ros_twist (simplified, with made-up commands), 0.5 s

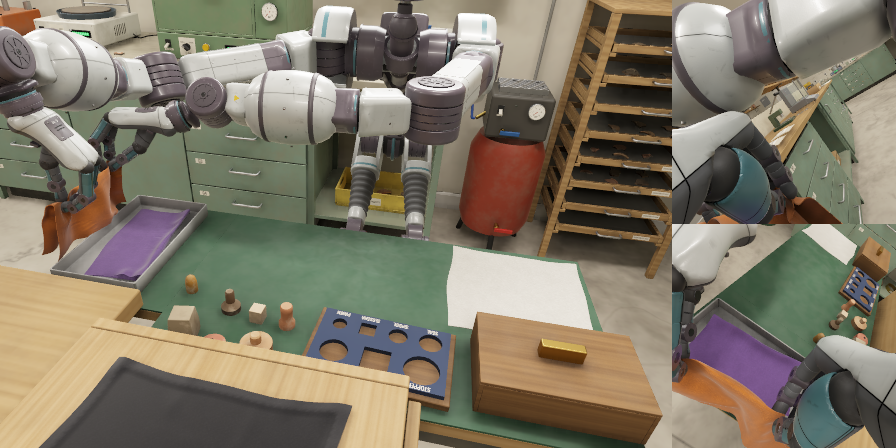R 815 -572 143, -1 -35 -94, 2 94 -35, 0, tips 22 50 151, 30 69 154, 6 69 153. L 658 -571 143, 19 -50 -85, -26 81 -53, 0, tips 11 -57 150, 30 -61 152, 5 -74 157. Camera 1501 22 576, -84 -11 -53, -15 99 3

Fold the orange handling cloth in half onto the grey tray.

right_twist: {linear: {x: 0.001, y: 0.004, z: -0.011}, angular: {x: 0.00, y: 0.00, z: 0.00}}
right_gripper: {position: 0.000}
right_thumb: {thumb_x: 0.000, thumb_y: 0.000, thumb_z: 0.000}
right_index: {index_x: 0.000, index_y: 0.000, index_z: 0.000}
right_middle: {middle_x: 0.000, middle_y: 0.000, middle_z: 0.000}
left_twist: {linear: {x: 0.001, y: 0.005, z: -0.011}, angular: {x: 0.01, y: 0.02, z: 0.00}}
left_gripper: {position: 0.000}
left_thumb: {thumb_x: 0.000, thumb_y: 0.000, thumb_z: 0.000}
left_index: {index_x: 0.000, index_y: 0.000, index_z: 0.000}
left_middle: {middle_x: 0.000, middle_y: 0.000, middle_z: 0.000}
